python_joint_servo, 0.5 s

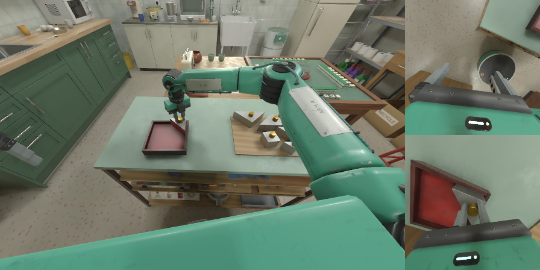R joints 94 10 -102 74 -83 80 -142, 652 25 78, 0 1 -100, 42 -91 -1, 25. L joints 103 91 -79 128 -75 109 -141, 369 446 249, 0 0 -100, 0 -100 0, 110. Torso joints 547. Base. Camera 131 -9 554, 64 -10 -76, -15 -99 0
right.servo_j([1.637, 0.167, -1.776, 1.290, -1.452, 1.390, -2.470])
right.gripper.move(0.025)
left.servo_j([1.805, 1.580, -1.383, 2.225, -1.309, 1.903, -2.452])
left.gripper.move(0.110)
torso.move(0.547)
base.move(0.000, 0.000, 0.000)

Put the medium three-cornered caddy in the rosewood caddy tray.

right.servo_j([1.634, 0.163, -1.776, 1.284, -1.452, 1.393, -2.473])
right.gripper.move(0.000)
